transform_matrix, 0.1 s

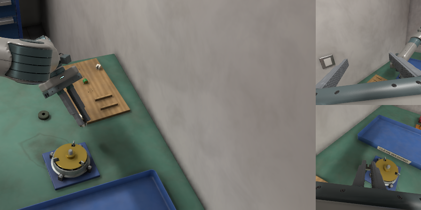R 550 -509 136, 12 -75 -65, -99 -16 0, 15. L 559 -12 463, 55 -83 -7, -83 -55 6, 128. Camera 18 -1344 1222, 51 49 -71, 77 -63 12
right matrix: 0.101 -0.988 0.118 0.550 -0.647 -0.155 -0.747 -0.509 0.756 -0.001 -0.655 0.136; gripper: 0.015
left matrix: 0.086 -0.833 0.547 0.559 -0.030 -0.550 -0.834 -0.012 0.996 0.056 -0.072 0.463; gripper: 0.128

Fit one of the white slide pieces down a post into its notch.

right matrix: 0.156 -0.973 0.173 0.513 -0.632 -0.232 -0.739 -0.562 0.759 0.006 -0.651 0.134; gripper: 0.010
left matrix: 0.086 -0.832 0.547 0.559 -0.029 -0.551 -0.834 -0.012 0.996 0.056 -0.072 0.463
